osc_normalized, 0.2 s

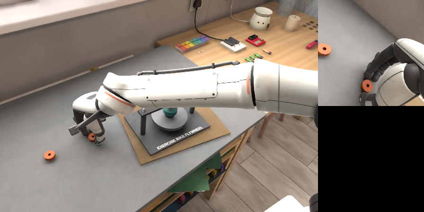R 622 391 24, 0 0 -100, 98 21 0, 36, tips 21 36 177, 33 93 178, 9 95 178, -14 57 94, -30 56 85. Base. Camera 125 488 641, 59 -40 -70, -50 -86 7

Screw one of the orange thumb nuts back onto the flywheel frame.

[0.001, 0.001, -0.021, 0.001, 0.001, 0.007, 0.59, 0.000, 0.018, 0.000, 0.000, -0.025, 0.000, 0.001, -0.021, 0.000, 0.000, 0.000, 0.000, 0.000, 0.000, 0.000, 0.000, 0.000, 0.000]
